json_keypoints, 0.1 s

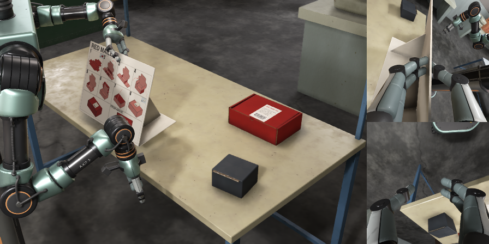R 342 -264 116, 17 0 -99, 0 100 0, 50, tips 0 -34 146, 12 33 147, -12 33 147. L 417 306 307, 1 -83 -56, -80 -34 49, 0, tips 0 8 145, 12 -6 147, -12 -8 147. Base. Camera 145 -1370 1048, 25 81 -52, 95 -31 -3
{"right": {"points": [321.4, -264.2, 234.2, 341.6, -298.4, 115.7, 341.6, -228.9, 116.1], "thumb": [0.0, -33.9, 145.6], "index": [11.5, 32.7, 146.8], "middle": [-11.5, 32.9, 146.5]}, "left": {"points": [415.9, 405.4, 374.4, 408.9, 302.7, 312.0, 425.0, 309.5, 302.2], "thumb": [0.0, 7.6, 145.3], "index": [11.5, -5.8, 146.6], "middle": [-11.5, -8.1, 146.9]}, "base": [0.0, 0.0, 0.000]}

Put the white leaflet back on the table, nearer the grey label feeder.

{"right": {"points": [320.2, -263.5, 234.8, 340.6, -298.1, 116.4, 340.5, -228.1, 116.6], "thumb": [0.0, -33.6, 145.5], "index": [11.5, 32.8, 146.7], "middle": [-11.5, 33.5, 146.4]}, "left": {"points": [414.7, 406.4, 375.3, 407.7, 303.4, 313.2, 423.7, 310.2, 303.4], "thumb": [0.0, -11.7, 133.5], "index": [11.5, 9.1, 139.4], "middle": [-11.5, 8.5, 139.2]}, "base": [7.0, -16.5, -0.002]}
